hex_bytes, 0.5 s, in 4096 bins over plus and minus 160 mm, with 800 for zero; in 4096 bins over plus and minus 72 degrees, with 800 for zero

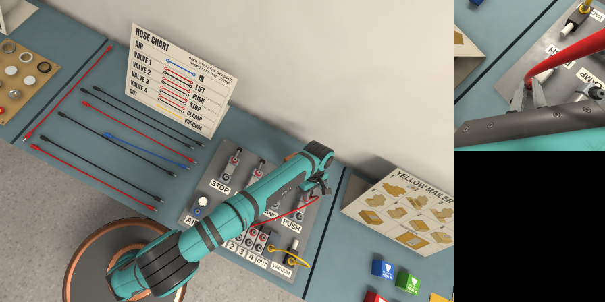R 477 877 116, 26 84 -48, -88 0 -47, 13. Base. Camera 961, 16 94 31, 99 -17 0

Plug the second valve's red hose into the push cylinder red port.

7CF8117767F58017FEC0E800800800
